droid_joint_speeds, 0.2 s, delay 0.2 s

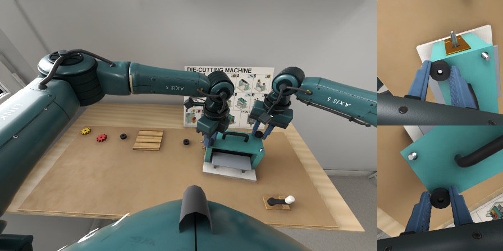R joints 82 52 -85 102 -94 90 76, 464 -246 149, 0 1 -100, 45 89 1, 27. L joints 95 3 -101 85 -84 80 -47, 426 -63 151, 0 -1 -100, 79 -62 1, 28. Torso joints 457. Base. Camera 110 3 537, 71 2 -71, 3 -100 0

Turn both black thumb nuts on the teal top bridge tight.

[-0.07, -0.03, 0.09, -0.05, -0.01, 0.07, 2.05, 1.00, -0.05, 0.00, 0.06, 0.00, -0.09, 0.06, -2.09, 1.00, 0.000, 0.000, 0.000, 0.00]
